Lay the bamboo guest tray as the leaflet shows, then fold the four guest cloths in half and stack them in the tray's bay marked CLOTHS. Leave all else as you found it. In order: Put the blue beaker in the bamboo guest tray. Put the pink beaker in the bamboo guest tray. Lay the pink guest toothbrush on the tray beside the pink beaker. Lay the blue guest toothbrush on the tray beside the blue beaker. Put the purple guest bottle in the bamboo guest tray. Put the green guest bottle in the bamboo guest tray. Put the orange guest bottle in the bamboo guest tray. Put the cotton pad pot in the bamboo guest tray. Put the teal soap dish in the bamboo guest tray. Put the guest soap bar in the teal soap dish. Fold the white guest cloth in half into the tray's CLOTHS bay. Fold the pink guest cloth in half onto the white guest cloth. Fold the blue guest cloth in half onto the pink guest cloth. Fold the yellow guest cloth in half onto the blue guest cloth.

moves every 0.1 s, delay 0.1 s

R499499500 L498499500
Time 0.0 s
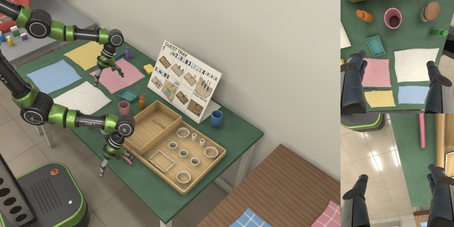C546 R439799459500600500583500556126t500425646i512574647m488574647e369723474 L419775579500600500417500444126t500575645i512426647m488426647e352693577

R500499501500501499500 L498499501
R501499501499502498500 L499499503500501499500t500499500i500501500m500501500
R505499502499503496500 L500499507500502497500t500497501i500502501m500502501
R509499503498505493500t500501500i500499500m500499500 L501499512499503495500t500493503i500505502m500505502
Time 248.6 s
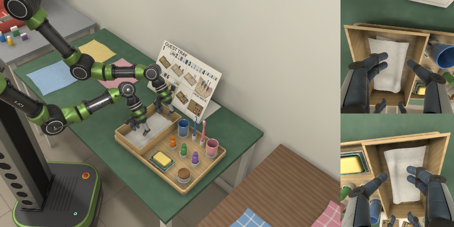C546 R461799513500600500428500570042t500470646i512529647m488529647e373750484 L491799544501600499572499431042t500530646i512471647m488471647e392746568

R495482503 L495482503
R497488502 L497487502t500501500
R498493500
hold
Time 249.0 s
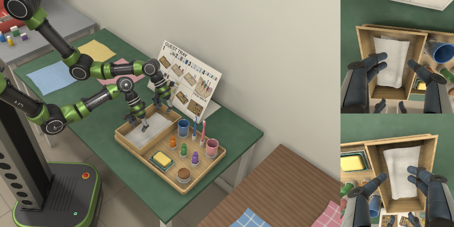C546 R460795514500600500428500570044t500469645i512530647m488530647e373750484 L490794545501600499572499431044t500531646i512471647m488470647e391747568

hold
hold
R498501500t500501500m500499500 L498501500t500499500
R497503501 L497503500i500501500m500501500
R496507502t500505499i500496499m500496499 L496507501t500495499i500504499m500504499
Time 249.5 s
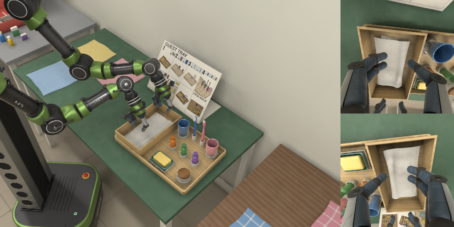C546 R460795514500600500428499570043t500469646i512530647m488530647e373750484 L490795545501600500572499431043t500531646i512471647m488470647e391747568

R495511503t500503500i500497500m500496500 L495510502t500496500i500504500m500504500
R493515504t500503500i500498500m500497500 L493514504t500497499i500503499
R492517504t500507498i500495499m500494498 L492517504t500493498i500506499m500506499
R491519504t500504500i500496500m500496500 L491519505t500499500i500501500m500501500
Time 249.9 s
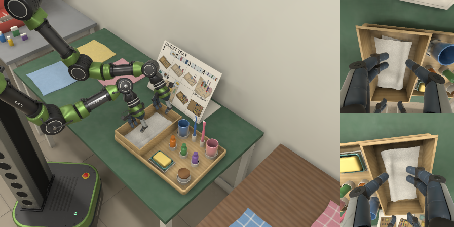C546 R459799516499600500428500570035t500474645i512526646m488525646e372750484 L488799546501600500572499431034t500525645i512475646m488475646e389748569

R491519504t500504500i500496500m500496500 L492520505t500496500i500503500m500503500
R492519505t500502501i500497501m500497501 L492519505t500500502i500502501
R492519505t500503501i500496501m500496501 L492519505t500497501i500504501m500504501
R493519504t500503500i500496500m500496500 L492519504t500496500i500504500m500504500
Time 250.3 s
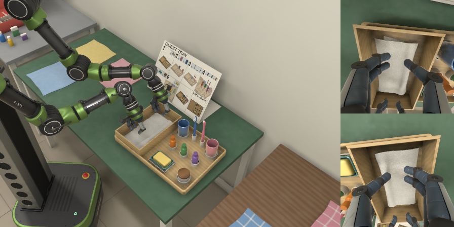C546 R456806517499600500428500570026t500478645i512522647m488521647e370751484 L486805548500600500572499431028t500523646i512478647m488478647e387749569

R494519503t500503499i500497499m500497499 L494519503t500497499i500502499m500502499
R496518502t500501500i500499500m500499500 L496517502t500492497i500506498m500506498
R497517501t500505499i500496499m500496499 L497517501t500498500i500502500m500502500
R498516500t500509497i500493498m500493498 L498517500t500494498i500505499m500505499
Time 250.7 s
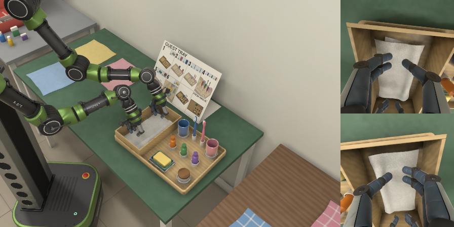C546 R455812518499600500428500570020t500481645i512519646m488518646e369751484 L485812549500600500572499431017t500517644i512483646m488483646e385750570

R499516499t500499500i500499500m500501500 L498516500t500491497i500508498m500508498
R499515499i500502501m500503501 L499514499t500503502i500498501m500499501
R499513499t500495502 L499512499t500506503
R499509500 L499509499i500495502
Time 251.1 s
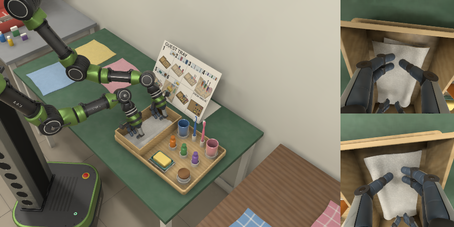C546 R455817518499600500428500570019t500481645i512517646m488518646e370751485 L484817549500600499572499431015t500516645i512484646m488484646e386750570

R499506500 L499506500
L499503500t500501500
hold
R499500499
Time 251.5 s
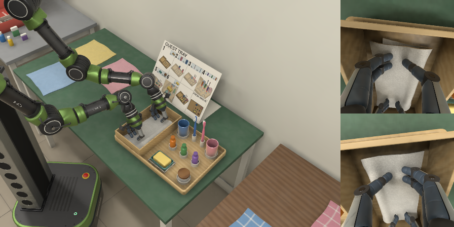C546 R455819518500600500428500570020t500481645i512518646m488518647e370751485 L484819549501600500572499431020t500519646i512482647m488482647e386749570

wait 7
R499500500
L499500500
hold
R499500500
hold
R499501499
hold
R499500499 Li500499500
hold
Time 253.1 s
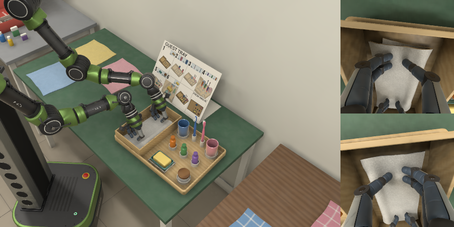C546 R455819518500600500428499570020t500481645i512518646m488518647e370751485 L484819549501600500572499431020t500519646i512482647m488482647e386749570

hold
R500500499 L499499499
R501500499t500499500 L500499499
R502499498i500501500 L502499498
R504499497 L503499497
R504499497t500499501 L504499497
R505500497 L504499497
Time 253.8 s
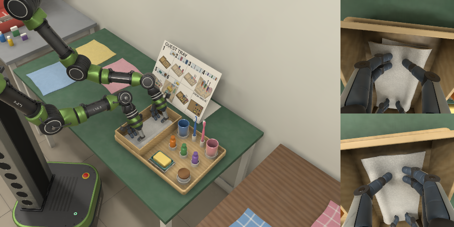C546 R456819518499600500428499570021t500481645i512518646m488518647e371750485 L485819548500600500572499431020t500519646i512482647m488482647e387749569

L504499497
R503500498
hold
L500499499
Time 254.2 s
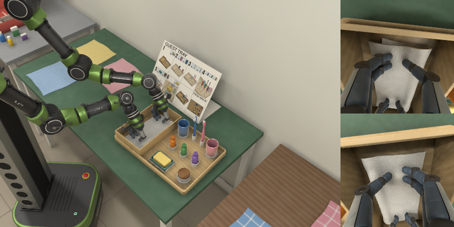C546 R457819517500600500428499570021t500481646i512518646m488518647e372750485 L487819547500600500572499431020t500519646i512482647m488482647e388748569

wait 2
R499498499 L500498499
R499496499i500500501 L499496500
R499494499 L499493500
R499491499t500499499i500501500m500501500 L499491500t500501500m500499500
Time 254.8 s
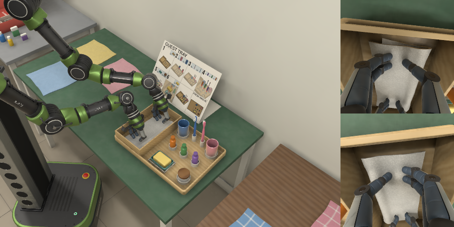C546 R457819517500600500428499570021t500480646i512519647m488518647e371750485 L487818547501600500572499431020t500519646i512481647m488482647e388748569

R499490499 L499490500
R499491500499500499500t500497500i500503500m500503500 L499491499t500504500i500497500m500496500
R498494500i500503500m500503500 L498493499499500499500
R498495500499500499500t500496500i500504500m500504500 Lt500503500i500496500m500496500
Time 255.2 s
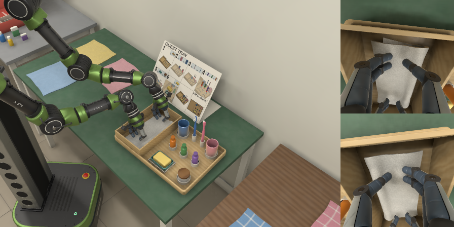C546 R457816517500600500428500570025t500479645i512520647m488520647e371750485 L487816547501600499572499431024t500521646i512480647m488480647e388748569

R499497500499500498500t500496500i500504500m500504500 L498497500499500498500t500504500i500496500m500496500
R499498500498500498500 L498498500499500498500i500496500m500496500
R499498500t500496500i500504500m500505500 Lt500505500i500495500m500495500
R498498499498500498500i500504500 L498498499498500499500
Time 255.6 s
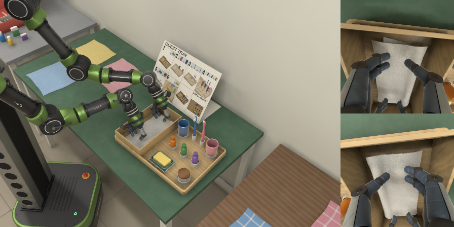C546 R457815517502600498428502570033t500474646i512524647m488524647e370751485 L486815547502600498572497431033t500526646i512476647m488475647e386749570

Rt500495500i500505500m500505500 L498498499498500498500t500505500i500495500m500495500
R498498499499499498500 L498498499m500497500
R499498500499500498500t500495500i500505500m500505500 L498498499499500498500t500505500i500495500m500495500
R499498500498500498500 L498498499498501498500t500503500
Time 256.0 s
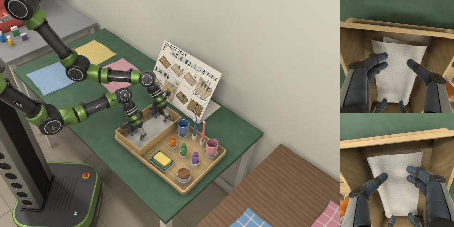C546 R457815517503600497428505569043t500469646i512529647m488529647e369751485 L486814547504600496572494431043t500531646i512471647m488471647e385750570

R499498499498500498500t500494500i500506500m500506500 Lt500505500i500494500m500494500
Rt500497500i500503500m500503500 L498499500i500496500m500497500
R498499499499500498500t500494500i500506500m500506500 L498498500499500498500t500506500i500494500m500494500
R498498500498500498500t500497500i500504500m500504500 L498498499498500498500t500503500i500497500m500497500
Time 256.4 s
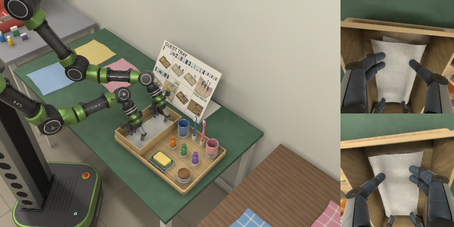C546 R457815517505600495428508569053t500464646i512534647m488534647e369751485 L486814547506600495571492430053t500536646i512465647m488466647e384750570

Rt500494500i500506500m500506500 L498498499t500506500i500494500m500494500
R498498500498500498500t500497500 L498498499498500498500t500504500i500496500m500496500
Rt500494500i500506500m500506500 Lt500506500i500494500m500494500
R499499499498500498500t500496500i500504500m500504500 L498498500499500498500t500503500
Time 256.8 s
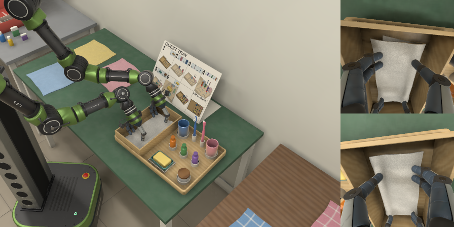C546 R457814517507599493429510569064t500459646i512540647m488540647e368751485 L486814547508599492571489431064t500541646i512460647m488460647e383751571

R499498499t500494500i500506500m500506500 L498498500499500498500t500506500i500494500m500494500
R498498499498500498500i500504500m500504500 Lt500504500i500496500
Rt500494500i500506500m500506500 L498498499498500498500t500506500i500494500m500494500
R498499499499500498500t500496500
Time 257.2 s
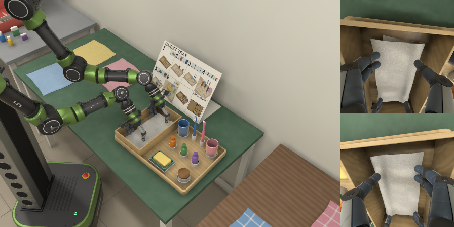C546 R457814517509599491429513569075t500454646i512545647m488545647e368751485 L485814547509599491571487431075t500546646i512455647m488455647e382752571

R499498499499500498500t500494500i500506500m500506500 L498498499498500498500t500506500i500494500m500494500
R499498499498500498500
R499498500498500498500t500494500i500506500m500506500 L498499500499500498500t500506500i500494500m500494500
L498498500498500498500
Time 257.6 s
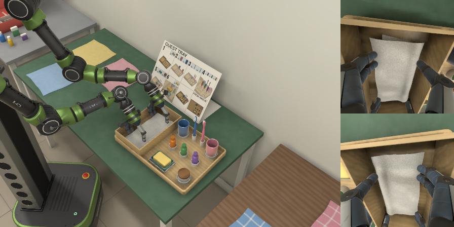C546 R457814516511599489429515569087t500448646i512551647m488551647e367752485 L485813547511599489571485431087t500552646i512449647m488449647e380752571

R498498500499500498500t500495500i500505500m500505500 Lt500505500i500495500m500495500
R498498499498500498500t500495500i500505500m500505500 L498498499t500505500i500495500m500495500
Rt500495500i500505500m500505500 L498499499499500499500t500505500i500495500m500495500
R499499499498500498500t500495500i500505500m500505500 L498499499498500498500t500505500i500495500m500495500
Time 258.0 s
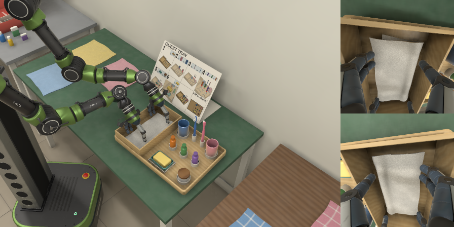C546 R456813516513598487429518568100t500441646i512558647m488558647e367752485 L485813547513598488571482431100t500559646i512442647m488442647e379753572

Rt500496500i500504500m500504500 L498499499i500496499m500496499
R499500500i500503499 L498500499t500503499
R499502500499500499500 L499502499
R499504499 L499504499500500499500t500501500i500499500m500499500
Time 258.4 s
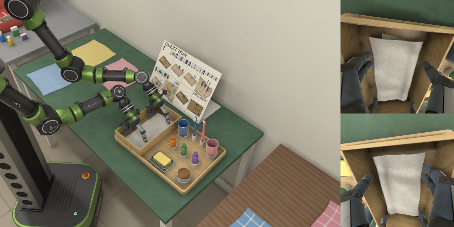C546 R456813516514598486430520568109t500436646i512562647m488562647e366752486 L485813547514598486570480432109t500563645i512438646m488438646e378753572

R499506499 L499506499
R499507499 L499507499
R499506500 L499506500
R499504500 L499504500
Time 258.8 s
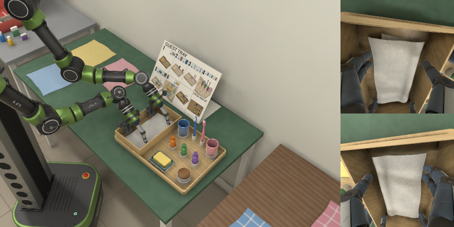C546 R456815516515598485430521568109t500436646i512563646m488562647e367752486 L485815546515598486570480432110t500564646i512437646m488437646e378753572

hold
hold
hold
R499500499
R499501499 L499500499
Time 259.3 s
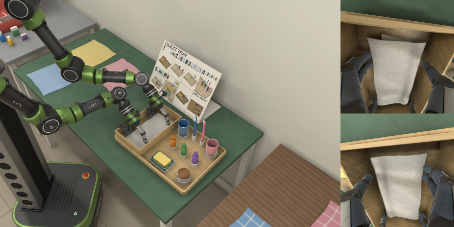C546 R456816517515598485430521568109t500436646i512563646m488562647e367752486 L485816547515598486570479432110t500564646i512437646m488437646e378753572

R499502499 L499502499
R499503499 L499503499
R499503499 L499503499
R499503499
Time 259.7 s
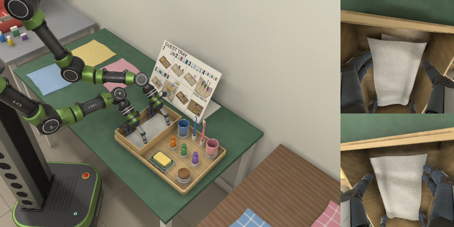C546 R456817516515598485430521568109t500436646i512563646m488562647e367752486 L485817547515598486570480432110t500564646i512437646m488437646e378753572

L499501499
hold
R499501499m500501499
L500500500
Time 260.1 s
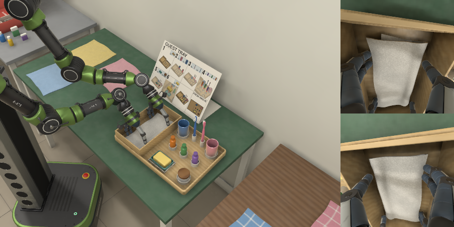C546 R456818516515598485430521568109t500436646i512563646m488562647e367752486 L485818546515598486570479432110t500564646i512437646m488437646e378753572

R499500500
Rm500501500 L500500500
hold
Ri500501500 L499500499
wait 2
R500500498t500502501i500497501m500498501 L500500499499500500500t500498500i500502500m500502500
R501500498500500499500t500506501i500494501m500495501 Lt500494501i500505501m500505501
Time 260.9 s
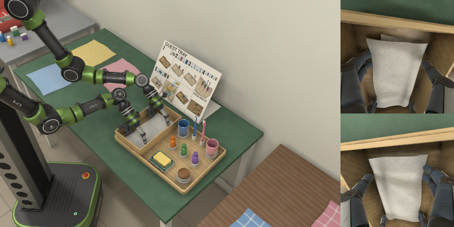C546 R456818516515598485430521568110t500436646i512563646m488563646e367751486 L485818546515598486570480432110t500564646i512437646m488437646e379753572

R502500498t500501500i500498500m500498500 L501500498t500488502i500510502m500510502
R502500498t500506501i500495501m500495501 L502500498t500488502i500510502m500510502
R502500498t500498499i500500499m500501500 Lt500486501i500513501m500512501
Rt500504500i500496500m500497500 L502501498t500492499i500509500
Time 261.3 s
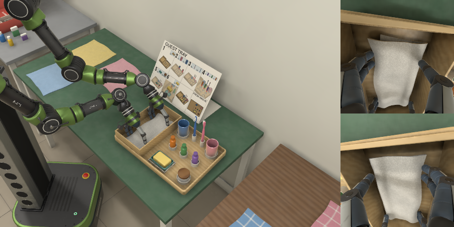C546 R457818516515598485430521568101t500441647i512559647m488559647e367751486 L485818546515598486570479432090t500552648i512445648m488445648e380752572

R501500498t500509501i500492501m500492501 L502501498t500493499i500508500m500508500
R501500498t500517501i500486501m500486501 L502500498t500511498i500492498m500492498
Rt500516500i500487501m500486501 Li500491499m500490498
R500500499t500493498i500505499m500504499 Li500491499m500488498
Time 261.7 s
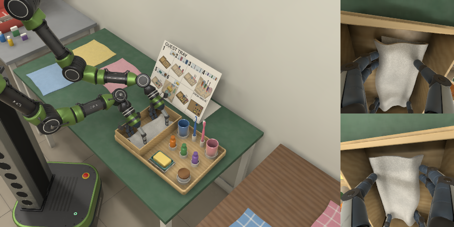C546 R458818516515598485430521568080t500452647i512549647m488551648e368751486 L486818546515598485570479432085t500551646i512449647m488449647e381752571

Li500494499m500491498
Li500494499m500494499
Rm500506499 Lm500499500
Rt500498500m500504499 Lm500503501
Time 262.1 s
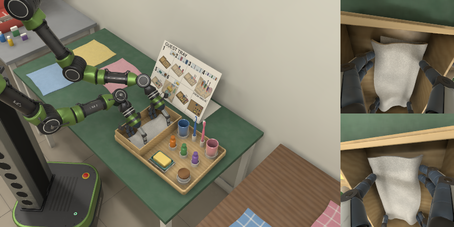C546 R458818515515598485430521568095t500443646i512556647m488555647e368751486 L486818545515598485570479432099t500557645i512444646m488438645e381752571

Li500496500m500505501
Li500497500m500505501
L499500499m500505501
Lm500502501
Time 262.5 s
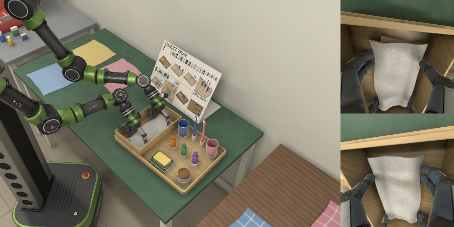C546 R458818515515598485430521568098t500442646i512556646m488558646e368751486 L486818546515598485570479432098t500558645i512442646m488443646e381752571

R500498500 L499499499i500499500
R500497500 L499497499m500499500
R499495500 L499494500
R499493499m500499500 L499491500i500501500
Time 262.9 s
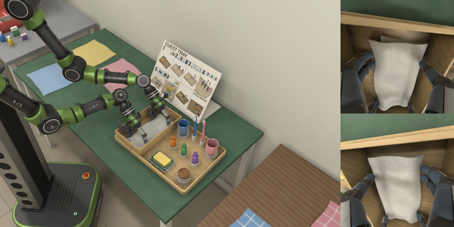C546 R458818516515598485430521568099t500442646i512556646m488558646e368751486 L486818545515598485570479432098t500558645i512441646m488443647e380752571

R499491499 L499489500i500502500
R499489499t500501500m500498500 L499487500t500498500m500501500
R499488499501500501500 L499486500501500501500t500494501i500505501m500504501
R499487499502499501500t500502500i500498500m500498500 L498485501502499502500t500499500i500502500m500501500
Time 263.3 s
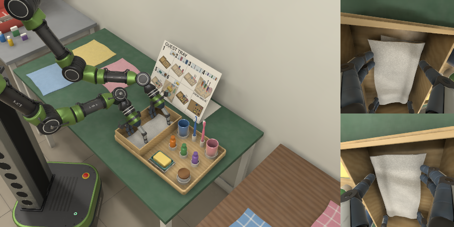C546 R458815515515598485430521568098t500442646i512556646m488557646e367752486 L486815546515598485570479432097t500557645i512443646m488443647e380752572

R499485500502499502500t500507501i500493501m500494501 L498483501503499503500t500494500i500506500m500505500
R499484500502498503500t500501500i500499500m500498500 L498481501504498504500t500498500i500503500m500502500
R499483500503498503500t500506500i500495500m500494500 L498480502504498504500t500498500i500504500m500504500
R499482500504498504500t500501500i500498500m500497500 L498480502504498505500t500497500i500505500m500504500
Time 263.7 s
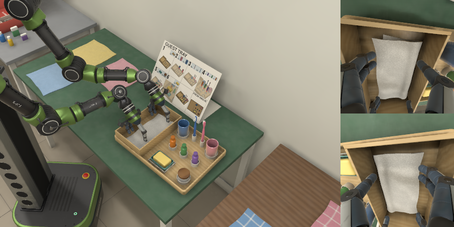C546 R458811516513598488428518567090t500446646i512553647m488553647e367752485 L486810546512599489572484432087t500552646i512448647m488447647e381752571

R499482499504498504500t500503500i500497500m500497500 L498480503504498505500
R500482500504498505500t500508500i500493500m500493500 L498479502504498505500t500496500i500505500m500504500
R500482500504498504500t500504500i500496500m500496500 L498479503505498505500t500496500i500504500m500504500
R500482500504498504500t500504500i500495500m500495500 L497480503505497505500t500496500i500505500m500504500
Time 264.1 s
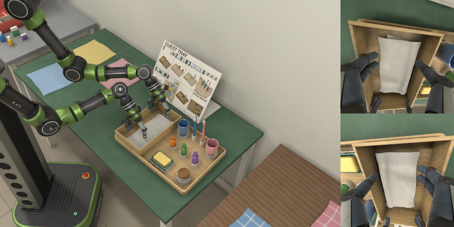C546 R458805516509599492426511566079t500452646i512548647m488548646e368752484 L485803547507600493574491434079t500549646i512453646m488452647e383751570

R499482500504498504500t500502500m500497500 L496481505504497505500t500496500i500504500m500504500
R499482501504498505500t500507499i500494500m500494500 L493483510503496504500t500496500i500505500m500504500
R498483503503497504500t500500499i500499500m500499500 L488484518503494503500t500496500m500504500
R496484510503495504500t500505500i500495500m500495500 L482488528502491502500t500496500i500504500m500505500
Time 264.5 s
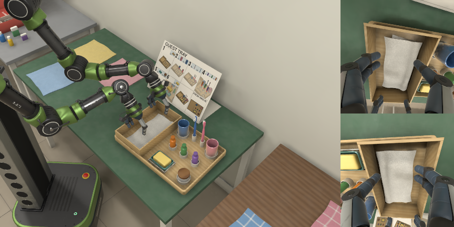C546 R458799516504600497424505565069t500457645i512543647m488543646e369751484 L484797550502600498577497436070t500544646i512458646m488456647e383751570

R494486518502493503500t500502500i500497500m500497500 L477490537501488502500t500499500i500501500m500501500
R492488528502490502500t500504500 L472493545501487501500t500494499i500505500m500504499
R490491536501487501500t500509499i500494499m500493499 L470494548501486500500t500497500i500502500m500503500
R489492543501484501500t500501500i500499500m500499500 L469495550500486500500t500497500i500503500m500503500
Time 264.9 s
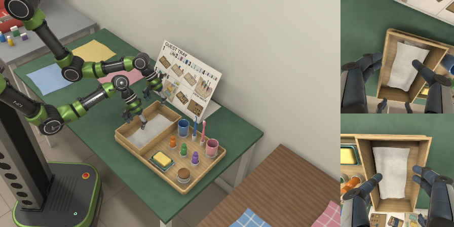C546 R456795523501600500419501558063t500460645i512540647m488540646e370751486 L477794562500600499584499446061t500539645i512462646m488460646e375754574

R487493547500483500500t500506500i500495500m500495500 L469495550500485500500t500492499i500507499m500507499
R487494548500483500500t500500501i500498500m500499500 L469495550500485501500t500499500i500501500m500501500
R487494549500483500500t500504500m500497500 L468495549501485501500t500494499i500505500m500505500
R487494549501482500500t500500501i500498500 L468495549501485501500t500501501i500500501m500501501
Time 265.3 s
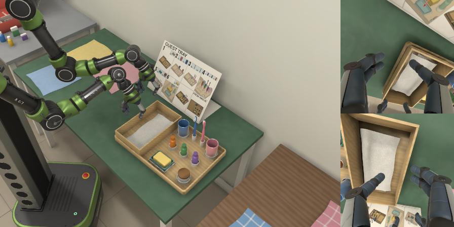C546 R453793538501600499409501542054t500464646i512536646m488536646e370749492 L467793579500600499592499461053t500535645i512465646m488464646e366757577

R486494549501482500500t500500499 L469494549501485500500
R487494546501483500500t500502500 L470495547501486500500t500501500i500500501m500501500
R488494541501485500500t500501500i500499500m500499500 L472495544500487500500i500501500
R490495533501488500500t500502500i500499500 L477496536500489500500
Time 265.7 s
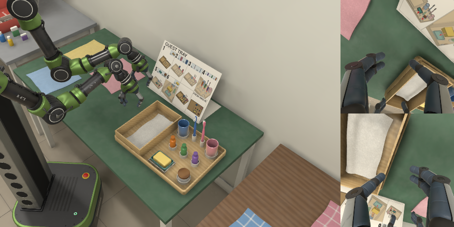C546 R449792554500600500403500524051t500466645i512534646m488534646e371746498 L458792595501600499597499477052t500534645i512466647m488466647e359758578

R493497523500491500500t500499500i500499500m500499500 L482497526501492501500
R495498514 L489497516501495501500
R498498507t500499500 L494498508
R499499502501499500500
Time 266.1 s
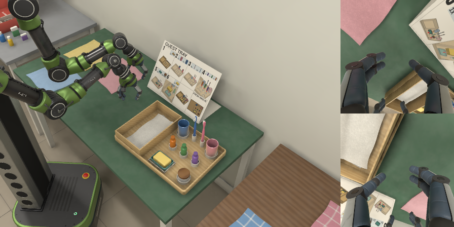C546 R447791562500600500401500514051t500466645i512534646m488534646e371745501 L453791604500600499599500486051t500534645i512467647m488466647e357758578

R499499500
hold
hold
B501500502
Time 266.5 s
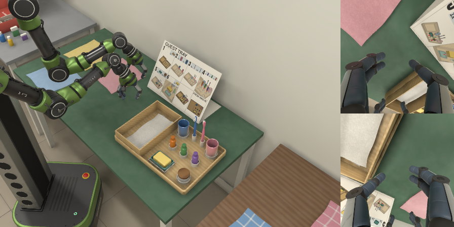C546 R447791562500600500401500513051t500466645i512534646m488534646e371745501 L452791604500600500599500486051t500534645i512467647m488466647e357758578

B504498509
L499499499 B508495520
B513492532
B518490542
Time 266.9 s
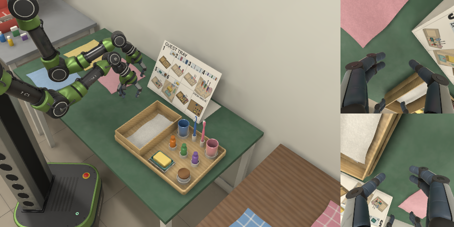C546 R447791568500600500400500508051t500466645i512534646m488534646e375745502 L450791610500600500600500492051t500534645i512467647m488466647e357758578

B521488550
B524486558
B527485565
B530484571
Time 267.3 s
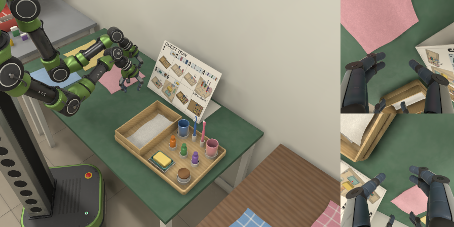C546 R448791582500600501400500490051t500466645i512534646m488534646e388745505 L443791625500600500600500509051t500534645i512467647m488466647e356758578

B531483575
B532482577
B533482577
B532483577
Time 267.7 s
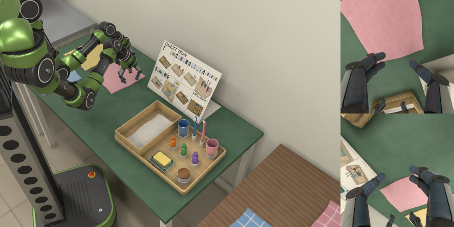C546 R444791602500600500406500467051t500466645i512534646m488534646e404745514 L430791642500600499595500532051t500534645i512467647m488466647e356758576

B531484575
B529484570
B527485564
B524487558
